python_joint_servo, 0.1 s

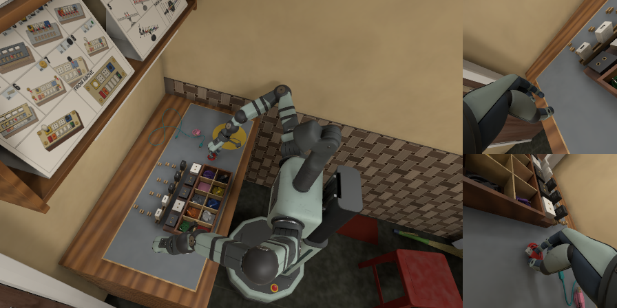R joints 137 67 23 120 26 -1 -85, 443 -271 30, 0 0 -100, 76 65 0, 5, tips 13 26 104, 14 50 106, 5 37 58, -8 34 51. L joints 160 31 6 119 21 -1 -24, 501 291 160, 0 0 -100, -100 0 0, 14, tips 13 -21 104, 13 -58 105, 5 -37 62, -8 -34 55. Torso joints 638. Base. Camera 292 559 1224, 4 -59 -81, -97 -21 10
right.servo_j([2.398, 1.176, 0.400, 2.096, 0.452, -0.021, -1.488])
right.gripper.move(0.005)
right.move_thumb(0.013, 0.026, 0.104)
right.move_index(0.014, 0.050, 0.106)
right.move_middle(0.005, 0.037, 0.058)
right.move_ring(-0.008, 0.034, 0.051)
left.servo_j([2.800, 0.549, 0.099, 2.079, 0.375, -0.020, -0.422])
left.gripper.move(0.014)
left.move_thumb(0.013, -0.021, 0.104)
left.move_index(0.013, -0.058, 0.105)
left.move_middle(0.005, -0.037, 0.062)
left.move_ring(-0.008, -0.034, 0.055)
torso.move(0.638)
base.move(0.000, 0.000, 0.000)

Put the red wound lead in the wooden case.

right.gripper.move(0.000)
right.move_thumb(0.014, 0.037, 0.101)
right.move_index(0.015, 0.039, 0.102)
right.move_middle(0.005, 0.037, 0.055)
right.move_ring(-0.008, 0.034, 0.049)
left.move_thumb(0.013, -0.021, 0.105)
left.move_index(0.012, -0.058, 0.105)
